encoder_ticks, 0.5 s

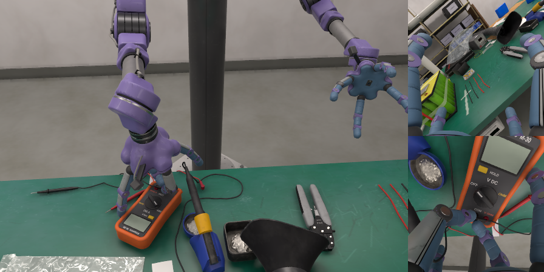R joints 41 8 55 58 -125 -162, 689 -303 59, -6 15 -99, -92 -39 0, 1, tips 0 -13 175, 116 3 177, -5 7 172, -116 0 177. L joints -14 31 98 132 -27 7, 626 316 156, 89 -46 -7, -45 -88 13, 195, tips 0 110 179, 110 0 179, 0 -110 179, -110 0 179. Camera 1329 -363 723, -76 20 -62, 25 97 0
2517,2136,2673,2711,621,206,1,0,-13,175,116,3,177,-5,7,172,-116,0,177,1894,2401,3165,3552,1742,2128,195,0,110,179,110,0,179,0,-110,179,-110,0,179

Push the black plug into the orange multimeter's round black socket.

2523,2134,2660,2704,622,151,0,-4,13,154,116,0,177,13,-22,148,-116,0,177,1894,2401,3164,3550,1742,2129,195,0,110,179,110,0,179,0,-110,179,-110,0,179
